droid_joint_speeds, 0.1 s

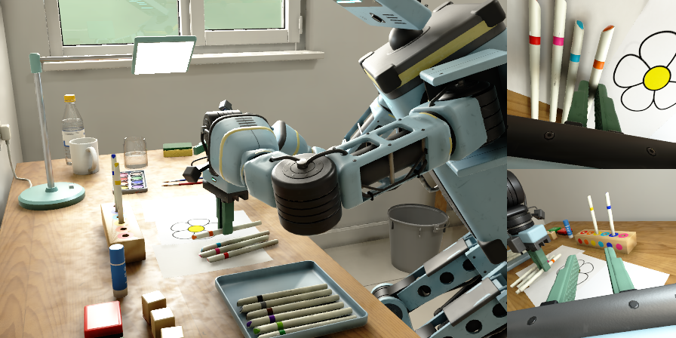R joints 61 18 -16 101 -93 54 -48, 600 -67 129, 41 91 -6, 91 -41 -1, 34. L joints 105 36 -73 103 75 -99 -80, 519 167 30, 1 1 -100, 60 -80 0, 10. Torso joints 291. Base. Camera 363 1164 461, 9 -95 -29, -100 -9 -1

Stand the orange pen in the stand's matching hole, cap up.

[0.00, 0.00, 0.00, 0.00, 0.00, 0.00, 0.00, 0.69, 0.23, 0.02, -0.13, 0.32, -0.57, -0.08, 0.08, 1.00, 0.000, 0.000, 0.000, 0.00]
